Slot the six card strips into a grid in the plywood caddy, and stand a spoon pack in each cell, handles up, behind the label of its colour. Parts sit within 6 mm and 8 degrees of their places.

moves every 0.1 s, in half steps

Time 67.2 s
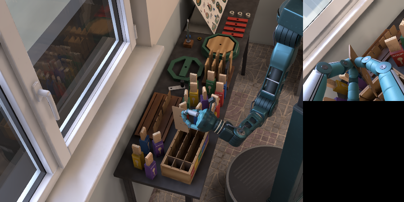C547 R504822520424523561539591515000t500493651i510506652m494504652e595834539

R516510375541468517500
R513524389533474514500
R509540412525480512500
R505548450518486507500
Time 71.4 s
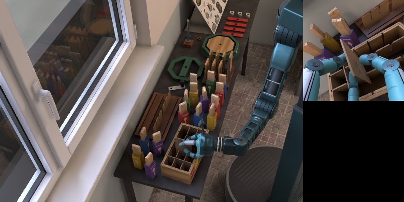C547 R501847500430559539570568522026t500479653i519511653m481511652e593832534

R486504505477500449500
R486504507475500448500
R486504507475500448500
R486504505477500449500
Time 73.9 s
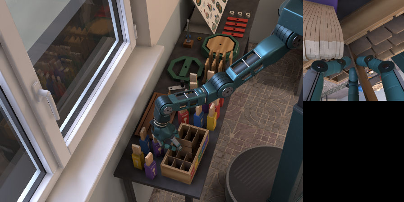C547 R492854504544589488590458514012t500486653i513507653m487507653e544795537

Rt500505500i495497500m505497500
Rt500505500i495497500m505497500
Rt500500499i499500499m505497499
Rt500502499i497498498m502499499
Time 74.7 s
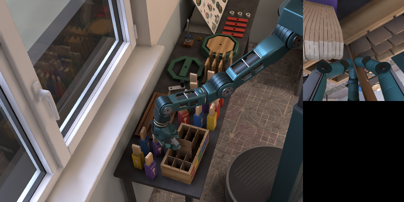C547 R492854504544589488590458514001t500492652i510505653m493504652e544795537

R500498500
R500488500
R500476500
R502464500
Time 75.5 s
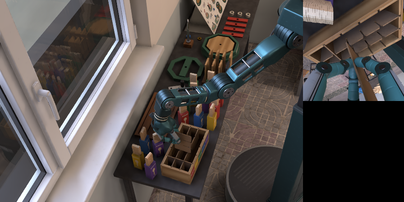C547 R492841504538592493592462510001t500493651i509505653m494504652e545796535

R508448496542504543500
R516456499545504553500
R524464503545504559500
R531478510540500561500
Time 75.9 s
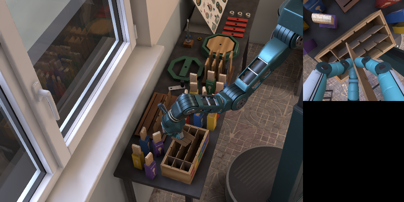C547 R493832505504598521600496500000t500493651i509505653m494504652e558806526

R535488514536496562500
R539498516532494564500
R541506519530492566500
R541514519528488568500
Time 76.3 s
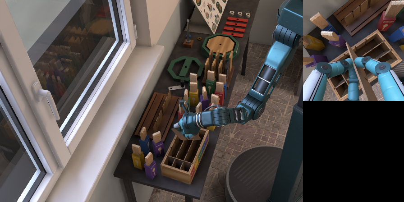C547 R500830509461583540591540507000t500493651i509505653m494504652e579823527

R537522518526486568500
R525532514520484559500
R514540507515484549500
R504544500510488533500
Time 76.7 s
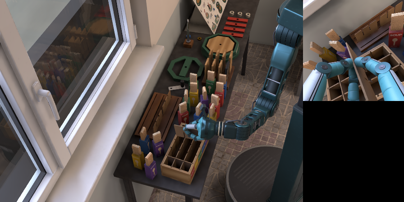C547 R505835512427552544566572523000t500493651i509505653m494504652e597835540

R500540498507494516500
R500524498504498506500
hold
hold
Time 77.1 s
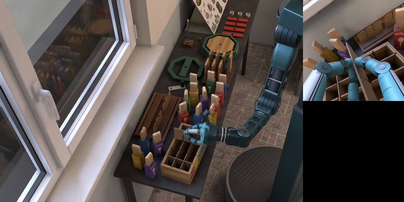C547 R505840511422545544559576527000t500493651i509505653m494504652e599837543

hold
R498504502
R498510504502502500500
R498512504
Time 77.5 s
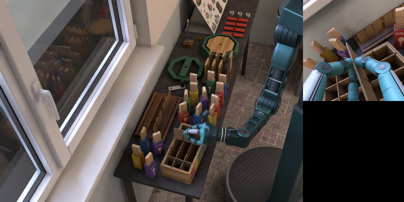C547 R505841512422545544559576527000t500493651i509505653m494504652e599837543

R498510502500502500500
R500508500
hold
R500502500
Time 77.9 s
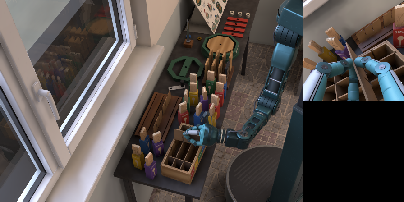C547 R504843512423545545559576527000t500493651i509505653m494504652e599837543

hold
hold
hold
R500502500502502500500
hold
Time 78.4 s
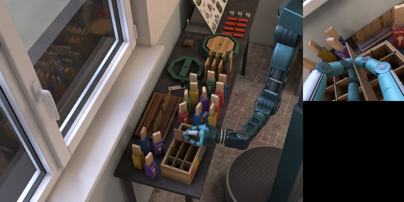C547 R504843512423544546560576527000t500493651i509505653m494504652e599836543

R502506500
R502508500
R502512502
R500512500
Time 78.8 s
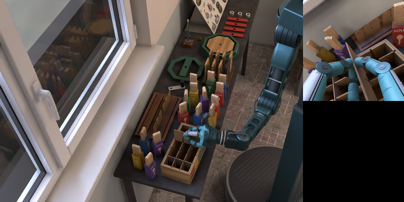C547 R505845512423544546560576527000t500493651i509505653m494504652e599836543

R500510500
R500508500
hold
hold
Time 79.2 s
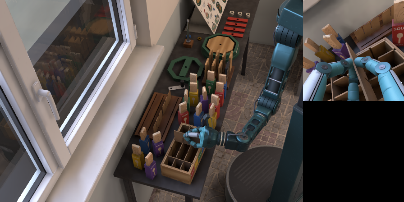C547 R505846512423544546560576527000t500493651i509505653m494504652e599837543

hold
R500506500t500508496i487492492m510494494
R498516500t500506497i489494494m508496495
R498526500t500505498i491495495m506496496
R500530500t500504498i492495496m505497497
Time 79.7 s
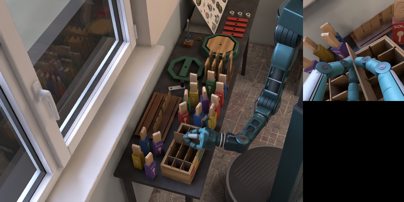C547 R504849512423544546560576527001t500492652i510506653m493504652e599836543

R500524500498500500500
R500516500498500498500t500503499i493496497m504498498
R498512500493500486500
R498514502488500473500
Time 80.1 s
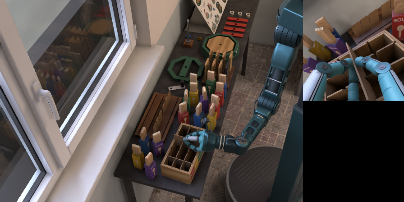C547 R504854512425548545563574525002t500492652i510506654m493504652e599836543

R498510502482500465500
R498508502480500459500m503498498
R496504502479500455500t500502499i493496497
R494502502479500453500
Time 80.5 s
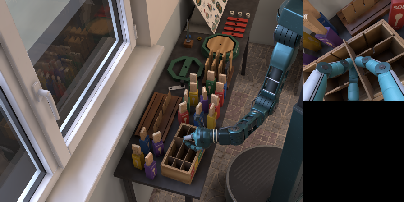C547 R504856512442573537581556516002t500492652i510506654m493504652e595835542

R494502502477500451500
R494502502477500451500i494496496
R494502502477500453500
R496504502479498457500
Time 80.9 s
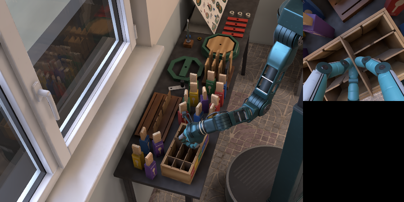C547 R504857512471593524596527509002t500492652i510506654m493504652e585831539

R496508502480498461500
R496508502484500467500
R498504500491500479500
R500502500496500492500
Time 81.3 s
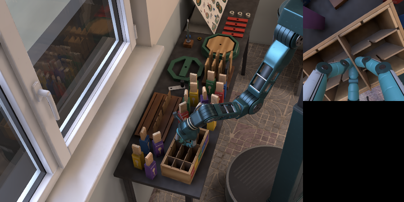C547 R503859512493599513599506508002t500492652i510506653m493504652e576827539

hold
hold
Rt500501499i494497497m502499499
R500498500t500498500i498499498m499500500
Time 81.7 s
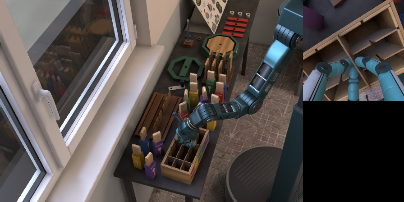C547 R504859512494599513600505508002t500492652i510506653m493504652e576827539

Rt500495500i501501499m496502500
Rt500494500i502501499m495503500
hold
Rt500496501m495503501
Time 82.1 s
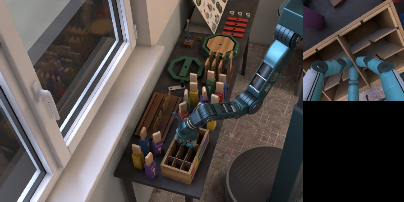C547 R504858512494599513600505508009t500487651i512507652m490506651e576827539

R500496500m495503502
R500492500t500496502m495503502
R500486500m495503502
R500482500
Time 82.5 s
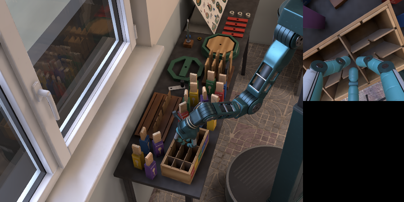C547 R504856512494599513600505508015t500484653i512507652m486508653e576827539

R500484500t500500501m499501501
Rt500502499m502499500
Rt500502499
hold
hold
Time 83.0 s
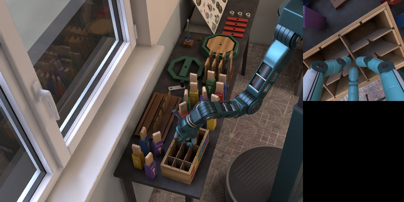C547 R504855512494599513600505508013t500485653i512507652m487508653e575827538

R491494515498508500500t500494500i505503500m496502500
R480490535496518498500t500493500i506503500m495503500
R467490556492534496500
R460496570490548495500
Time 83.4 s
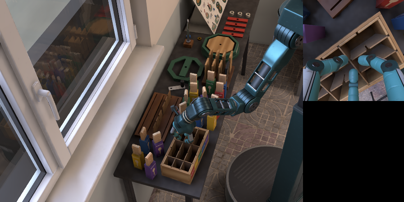C547 R500853518497599511600504495024t500479653i517510652m483510653e572825540

R457500576490560497500
R460500572490566497500
R462500568492566500500
R462500568492568504500
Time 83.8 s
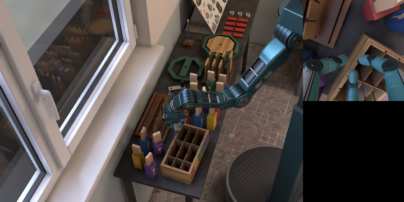C547 R491854533502600503588500452025t500479653i518510652m482510653e563820544

R464500566494568506500
R464500566496568508500
R462500568499568510500
R459502574501568512500
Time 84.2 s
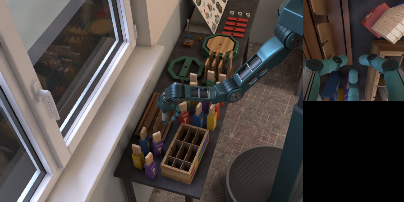C547 R485854545498600499559500419025t500479653i518510653m482510653e556815549

R457502576503562512500
R460506572503552510500
R466512558504536508500
R476518541502520506500
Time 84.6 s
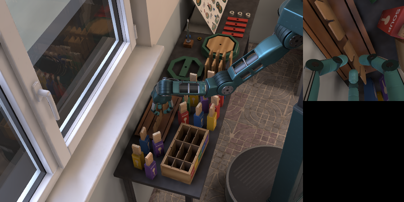C547 R475855562490599503519505402025t500478653i518510652m482510653e549808553

R489512519
hold
hold
hold
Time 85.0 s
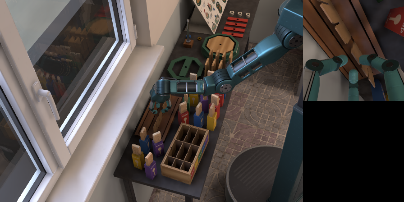C547 R474857564489599504516505401025t500478653i518510652m482510653e548807554

R500510500500500498500t500503500i498499500m503498500
R500520500t500505500i496497500m505497500
R498528500500500498500t500505500m505497500
R500530500t500505500i495497500m505497500
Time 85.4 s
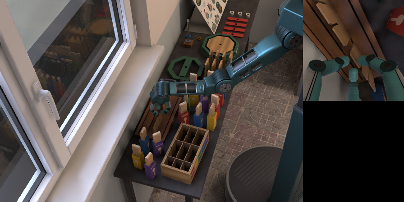C547 R473860564490599504516505401017t500483653i515509653m486508653e547807554

R500522500t500505500i495497500m505497500
R500514500t500505500i495497500m505497500
Rt500505500i495497500m506497499
Rt500505500i499499500m506497499
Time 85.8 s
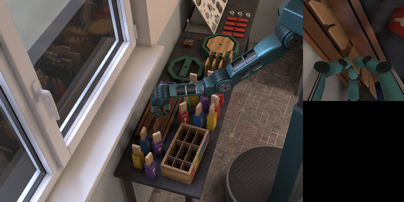C547 R473864564491599504516505401006t500489653i510506653m491505653e547806554

Rt500506500m505497499
Rt500503499i497498498m503499498
Rt500504497i491495496m507496496
Rt500508494i486492492m512493492
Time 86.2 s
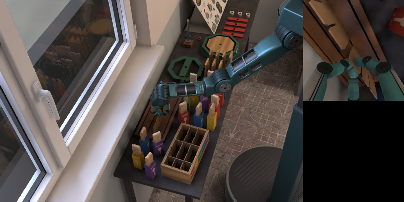C547 R473864564491599504516505401002t500492652i510506653m493504653e547806554

Rt500510494i483490490m515491490
hold
R500498500m514492491
R500486500
R500468500502498500500
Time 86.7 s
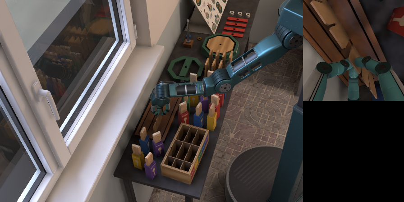C547 R473862564490599504516505401001t500492652i510506653m494504652e547806554

R500440500512492505500
R500412498524484507500
R504394492537476510500
R509388483547470515500
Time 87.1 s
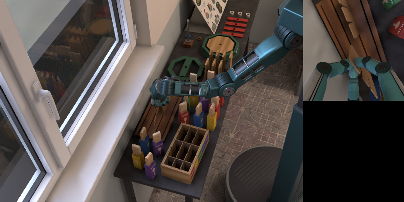C547 R473843564483596521528525407000t500492652i510505653m494503652e550809550

R523402457557464517500
R536424430563462518500
R545456411565460518500
R550480401565460520500
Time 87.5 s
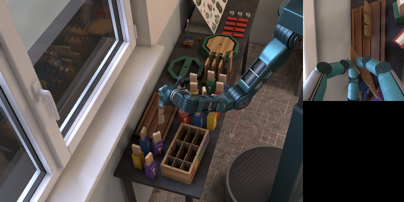C547 R480829550461576551543565437000t500492652i510505653m494503652e563818539

R552498399565458520500
R552504399565458520500
R552508399565458520500
R554508395565458520500
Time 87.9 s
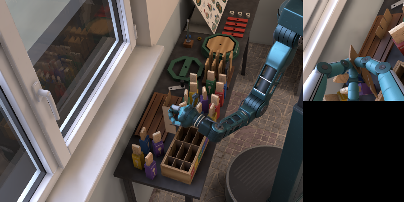C547 R491828529435541564544589487000t500492652i510505653m494503652e582828535

R557508391563460520500
R557508387561460520500
R557510389553464517500
R552514399543472513500
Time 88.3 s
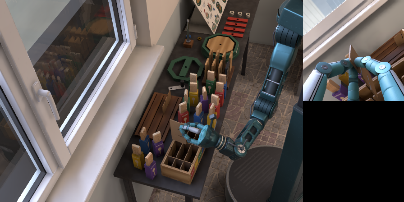C547 R502829506416507554529590533000t500492652i510505653m494503652e593833535

R537520426528482508500
R521524453516490503500
R509518479
R502508494502498500500
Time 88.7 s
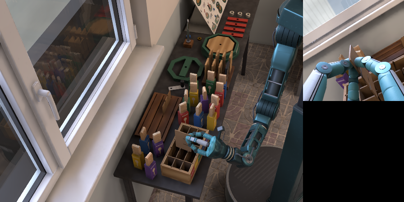C547 R506832498413500549524586544000t500492652i510505653m494503652e595832532

hold
R500500502
R500500500498498500500
R500502500498496500500
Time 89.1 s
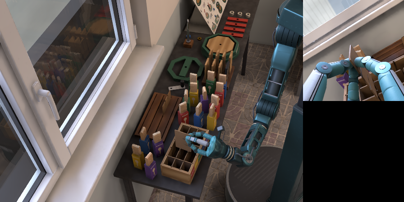C547 R506832498412500548524587544000t500492652i510505653m494503652e595832532

R500506502496492500500
R502510504498492500500
R502516504498492500500
R500520502
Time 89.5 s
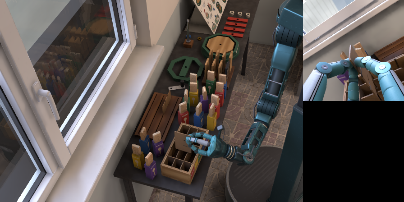C547 R506835498410501543521587544000t500492652i510505653m494503652e596833535

R500524502
R500528500
R500532500
R500530500
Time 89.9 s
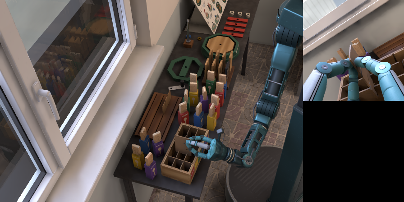C547 R506841498410500543521587544000t500492652i510505653m494503652e595833534

R500524500
R500518500
R500512500
hold
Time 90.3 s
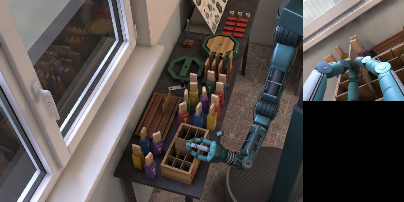C547 R506844498410501543521587544000t500492652i510505653m494503652e594832532

hold
hold
Rt500507496i487492492m511493492
Rt500499498i495497496m502499496
R498500500t500490501i505503499m491505500
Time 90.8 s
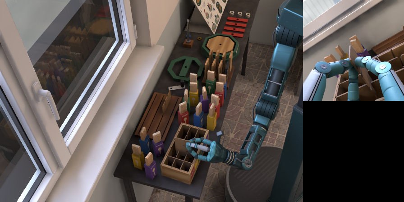C547 R506844498410501543521587544002t500491651i510506652m493504651e594832532

Rt500487501i509505500m488507501
Rt500487502i509505501m487507502
Rt500494501i506503501m493504501
Rt500499500i502501500m498501500
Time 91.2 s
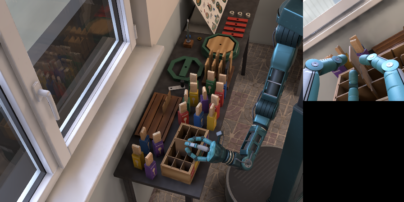C547 R506844498410501543521587544027t500478653i519511653m481511653e594832531

hold
R498500502498500496500
R494498504493500488500
R488498507487502475500
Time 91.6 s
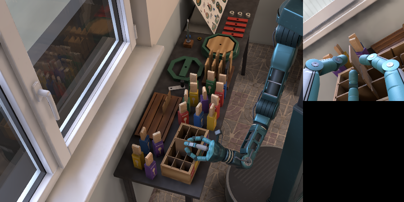C547 R505844499410508543527587541026t500478653i519511653m481511652e595832533

R483498509484502463500
R481496509483500455500
R484496507481500453500
R484496507479500451500
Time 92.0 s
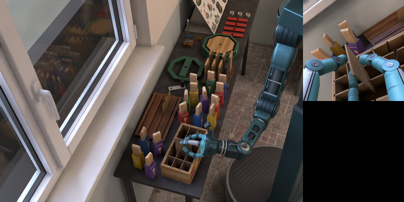C547 R501845500418541541554579529026t500478653i519511653m481511652e596834536

R484496505479500451500
R482498505479500451500
R484500507479500449500
R484500507477500449500
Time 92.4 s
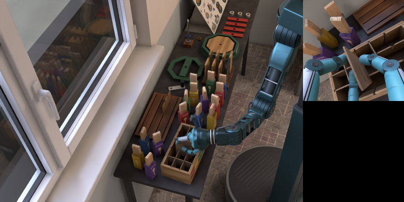C547 R498845502439572532579558519026t500478653i519511653m481511652e590832535

R484502507477500449500
R484504507477500449500
R484504507477500447500
R484504505477500447500
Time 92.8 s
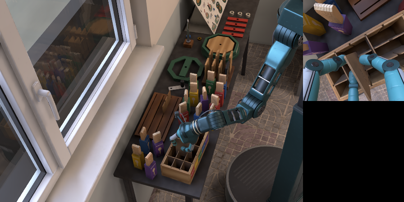C547 R496847503470594519595528511026t500478653i519511653m481511652e578826532

R482506505477500449500
R484508507477500449500
R483510509477500447500
R484512507479500449500
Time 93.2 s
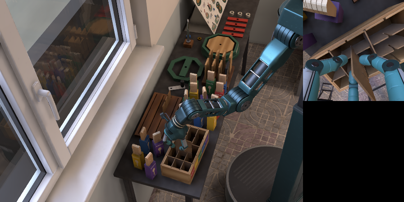C547 R493849504508600503599492510026t500478653i519511653m481511652e562815533

R486516505479502451500
R490516505481502455500
R492516504482500463500
R494514504486500471500
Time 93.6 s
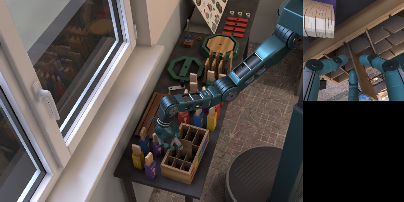C547 R492852504538592491592463512026t500478653i519511653m481511652e548801536

R498512502491502481500
R500506502495502490500
hold
hold
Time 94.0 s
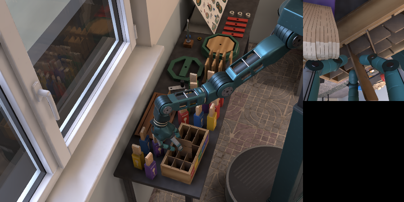C547 R492853504544589488590457513026t500478653i519511653m481511652e544795537

hold
R500502500500496500500t500505500i496497500m504498500
R500502498500494500500
R500502498500494502500t500505500i495497500m504498500
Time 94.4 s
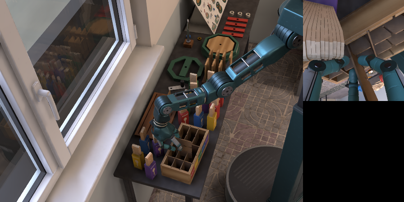C547 R492853504544589489589458515019t500483653i515509653m484509653e544795537

Rt500505500i495497500m504497500
Rt500505500i495497500m504497500
Rt500505500i495497500m505497500
Rt500505500i495497500m505497500
